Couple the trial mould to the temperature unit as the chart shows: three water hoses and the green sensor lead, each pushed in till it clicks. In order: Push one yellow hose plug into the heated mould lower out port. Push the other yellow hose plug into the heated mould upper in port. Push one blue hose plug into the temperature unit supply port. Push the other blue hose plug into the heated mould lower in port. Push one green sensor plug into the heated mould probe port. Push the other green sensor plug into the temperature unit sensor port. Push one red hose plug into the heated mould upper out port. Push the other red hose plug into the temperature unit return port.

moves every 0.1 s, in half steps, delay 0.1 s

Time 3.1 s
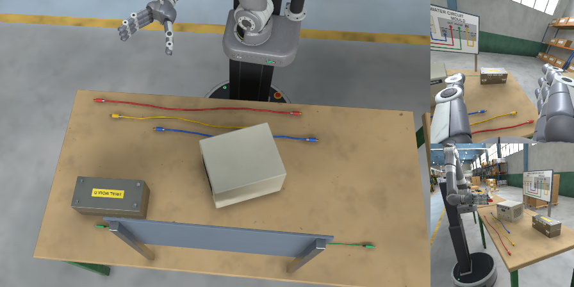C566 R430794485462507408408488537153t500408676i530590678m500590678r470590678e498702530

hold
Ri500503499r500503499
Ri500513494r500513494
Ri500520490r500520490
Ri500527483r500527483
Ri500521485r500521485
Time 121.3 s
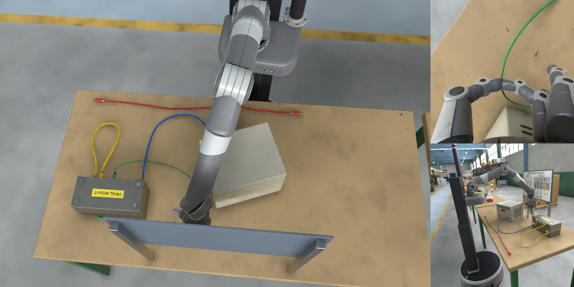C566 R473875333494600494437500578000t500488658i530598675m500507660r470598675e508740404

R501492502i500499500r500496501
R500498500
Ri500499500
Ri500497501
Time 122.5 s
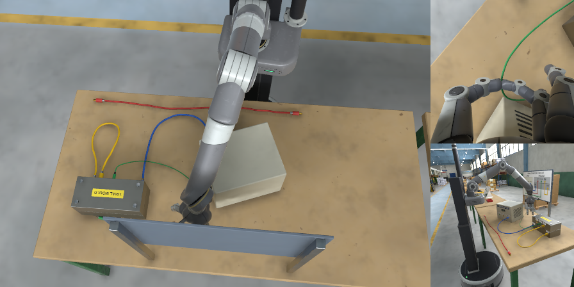C566 R473861335491599491434500575000t500488658i530594676m500507660r470594676e511725410

R502414515498494504500
R502414515496492505500
R503414517496490505500
R501416522494490506500
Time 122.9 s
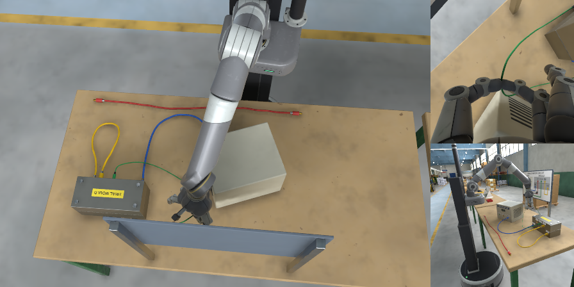C566 R474842338488598487429501570000t500488658i530594676m500507660r470594676e514711421

R501420530492486507500
R501424538491482508500
R502428547489478509500
R504432555487474510500
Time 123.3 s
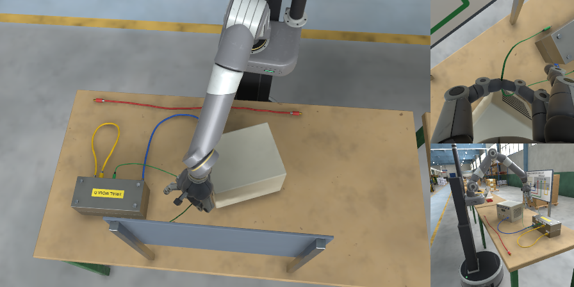C566 R474824345484596478421501561000t500488658i530594676m500507660r470594676e516697436

R503438561485472511500
R498448564484472509500
R496460565485470506500
R491474561487472505500t500515490
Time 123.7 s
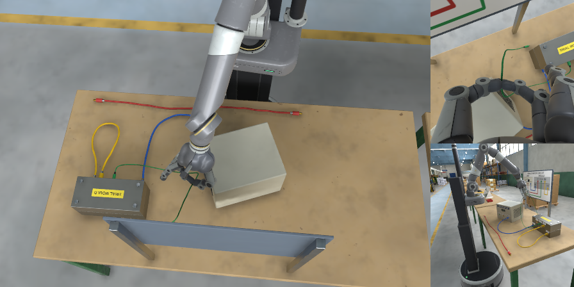C566 R474811359484591463409501542000t500488658i530594676m500507660r470594676e515685458

R487488554490476503500
R487496549492478502500e489486548
R485500546494480501500e493490539
R485504546494480501500
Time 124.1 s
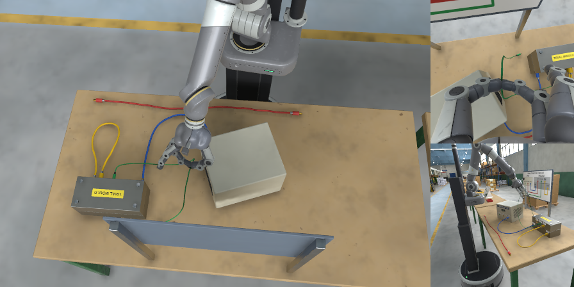C566 R472809370488588453403501525000t500488658i530594676m500507660r470594676e512682470

R484508544496480500500
R483510542496480500500
R483514542493480500500
R482516545493480500500
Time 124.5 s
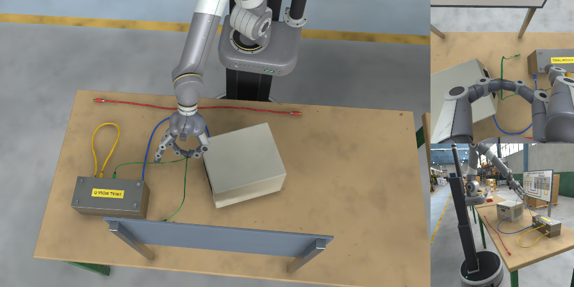C566 R468810380495585448401501510000t500488658i530594676m500507660r470594676e509681475

R479516547496476500500
R473524553496472500500
R465534559493468500500
R461542560495466499500
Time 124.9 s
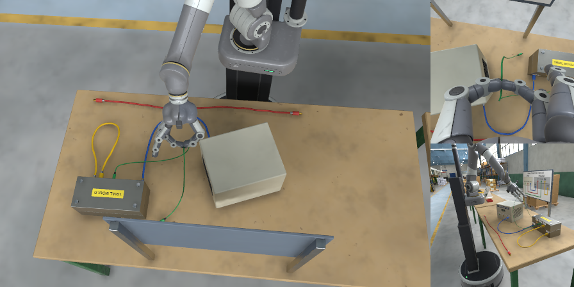C566 R464815391505583444400500492000t500488658i530594676m500507660r470594676e501683477

R460544558497466499500
R467540547497470499500
R473532537497478499500
R481524527500484500500
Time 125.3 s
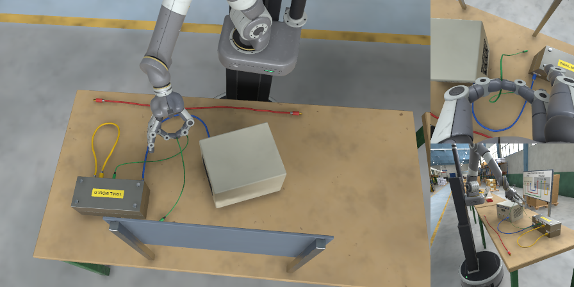C566 R456824402519581444405500468000t500488658i530594676m500507660r470594676e487688476

R489516518500490500500
R495508507
hold
hold
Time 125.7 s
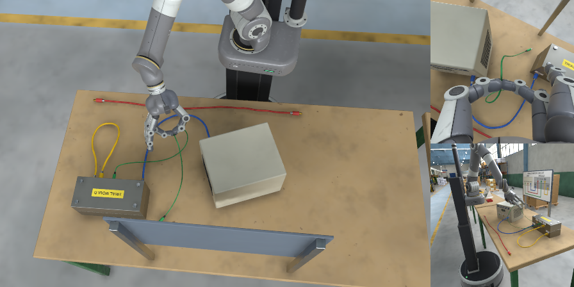C566 R454827406522581445407500463000t500488658i530594676m500507660r470594676e484689476

hold
hold
B493500500
B481500500
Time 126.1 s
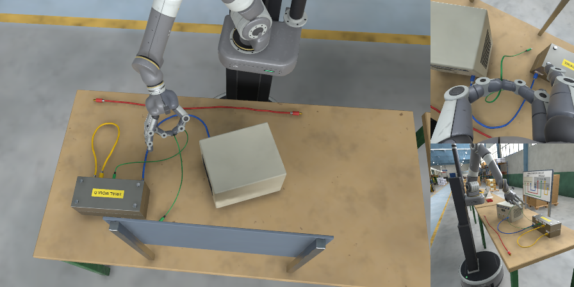C566 R454827406522581446407500463000t500488658i530594676m500507660r470594676e484689477

B467500500
B456500500
B447500500
B441500500
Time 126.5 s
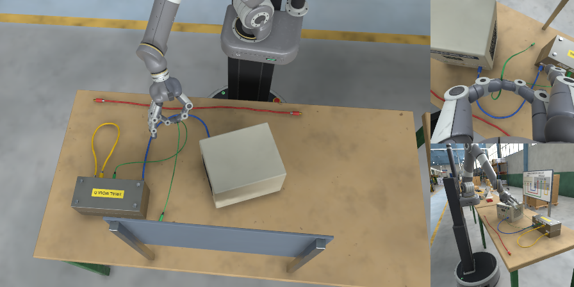C566 R457827424522581446407500463000t500488658i530594676m500507660r470594676e487689495

B439500500
B441500500
B445500500
B453500500
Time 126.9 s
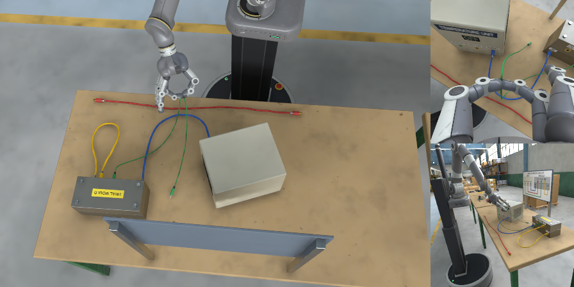C566 R462826450522581445407500463000t500488658i530594676m500507660r470594676e492689520

B464500500
B476500500
R500502496 B489500500
hold
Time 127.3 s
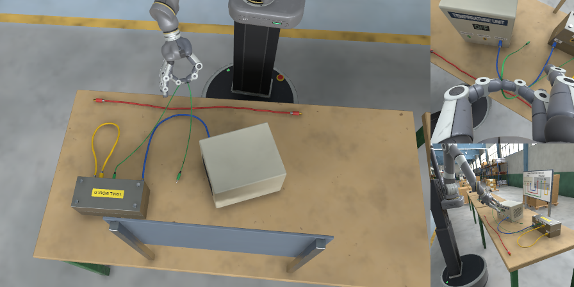C566 R464826461522581445407500463000t500488658i530594676m500507660r470594676e494689531

hold
hold
R501498502500498500500
hold
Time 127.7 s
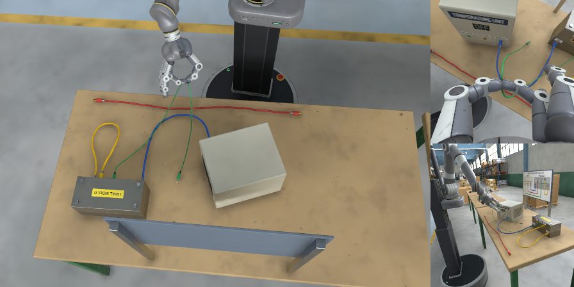C566 R464826461522581445407500462000t500488658i530594676m500507660r470594676e494689531

hold
hold
hold
hold
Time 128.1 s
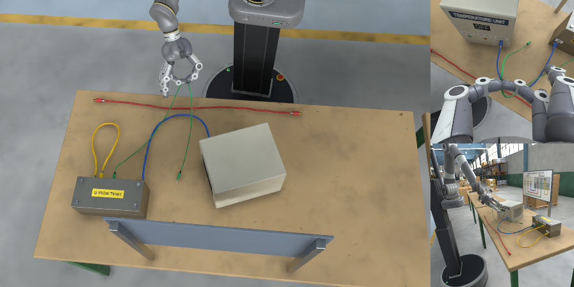C566 R464826461523581446408500462000t500488658i530594676m500507660r470594676e494689531

hold
hold
hold
hold
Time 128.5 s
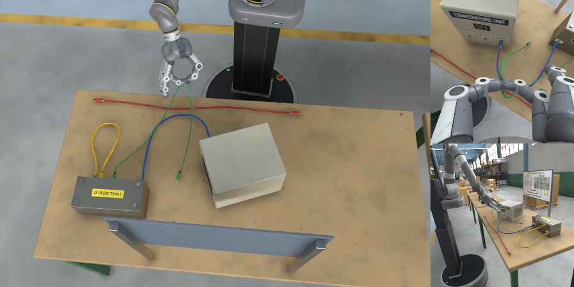C566 R464826461523581446408500462000t500488658i530594676m500507660r470594676e494689531

hold
hold
hold
hold
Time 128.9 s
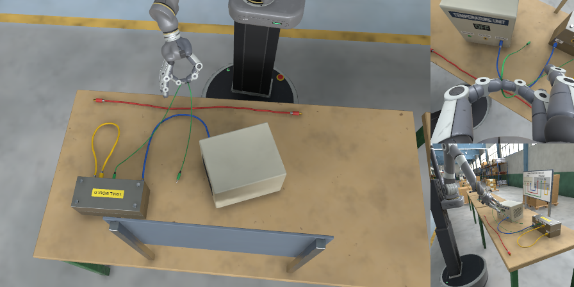C566 R464826461523581446408500462000t500488658i530594676m500507660r470594676e494689531

hold
hold
hold
hold
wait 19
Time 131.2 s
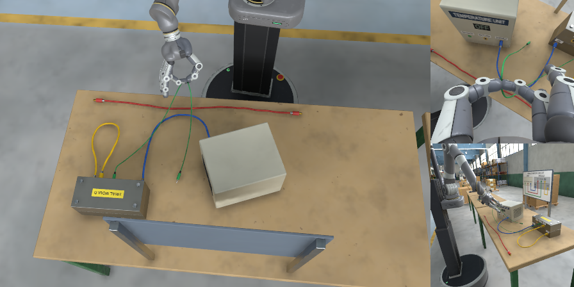C566 R464826461523581446408500462000t500488658i530594676m500507660r470594676e494689531

hold
hold
hold
hold
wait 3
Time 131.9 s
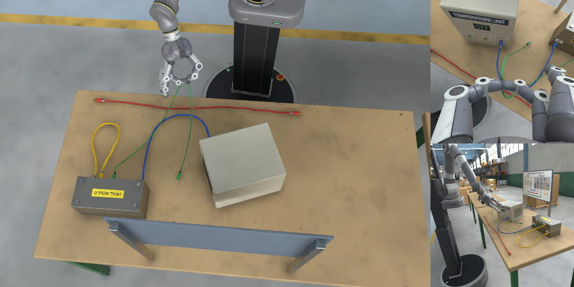C566 R464826461523581446408500462000t500488658i530594676m500507660r470594676e494689531

hold
hold
hold
R493500504500498500500
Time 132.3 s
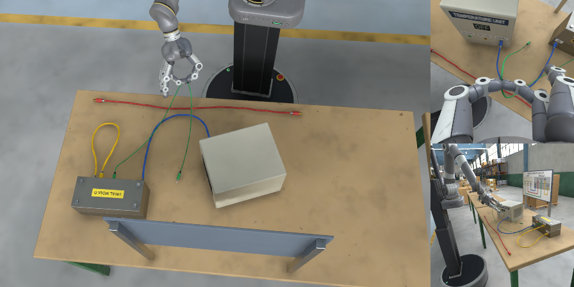C566 R464826461523581446408500462000t500488658i530594676m500507660r470594676e494689531

R483500507500496500500
R469500514501492502500
R456500521503488501500
R443500529503484501500
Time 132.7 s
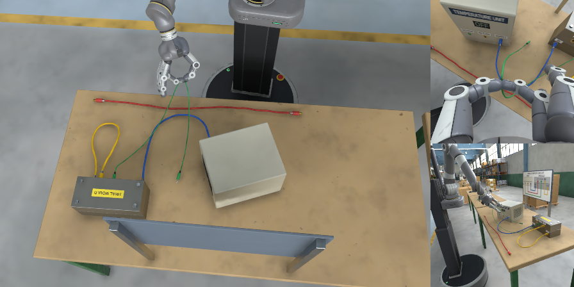C566 R459826463524581447409500458000t500488658i530594676m500507660r470594676e491691531

R432502535504480502500
R425504539506478503500
R425506539506476503500
R431512537507474505500
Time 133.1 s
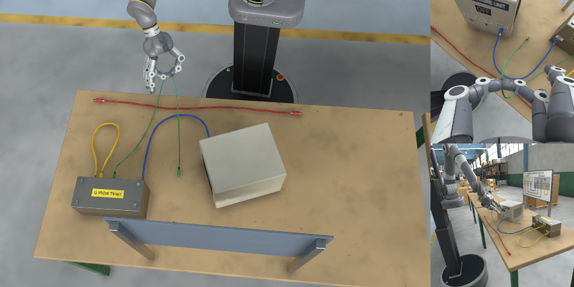C566 R445827471531583454417500444000t500488658i530594676m500507660r470594676e481696531

R438520536507474508500
R450532529507474508500
R463544524508476509500
R478560515509476511500
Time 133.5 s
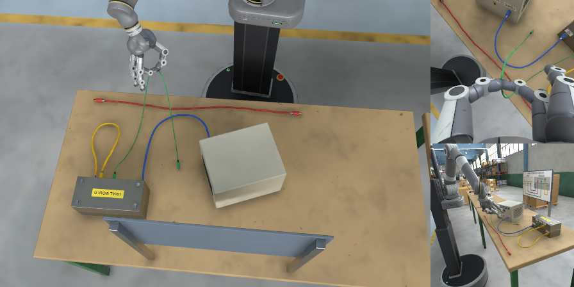C566 R432833479535587465430499429000t500488658i530594676m500507660r470594676e472704529

R494570510510476513500
R501578506511476515500
R506580506511478515500
R507580505508480514500
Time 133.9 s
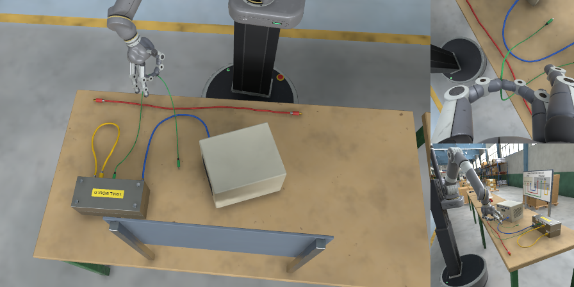C566 R430849481532592478444499417000t500488659i530594676m500507660r470594676e466711522

R507576505508482514500
R508570502507484512500
R509564499506486510500
R509560499504488511500
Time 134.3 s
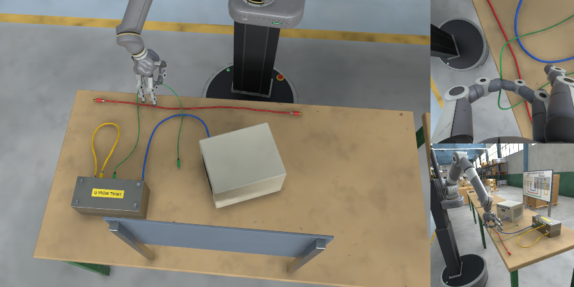C566 R432866482527595487456500410000t500488659i530594676m500507660r470594676e463719516

R509556499504490511500
R509546499503492510500
R506536499501494506500
R504524500502496503500
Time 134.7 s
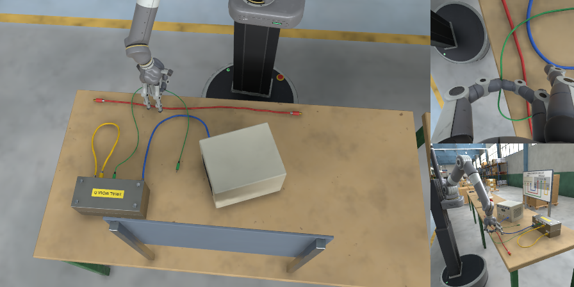C566 R434877482521597492463500407000t500488659i530594676m500507660r470594676e461724512

R503514501502498503500i500501500r500501500
R503506501t500508493i500508496m500486489r500508496
Rt500495498i500517491m500504497r500520489
R498500501t500485501i500522486m500517500r500523486
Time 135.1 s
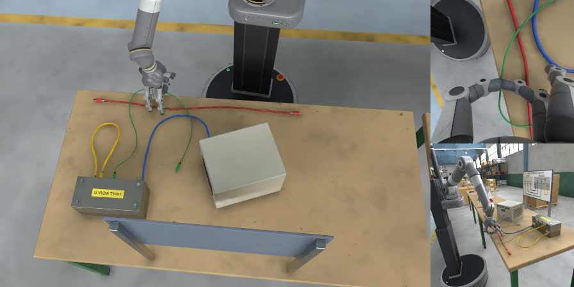C566 R434880482520598493464500407000t500488658i530599674m500507660r470599674e461725510

Rt500483502i500520486m500520501r500520487
Rt500487502i500515489m500515502r500513490
Rt500494500
Rm500501500
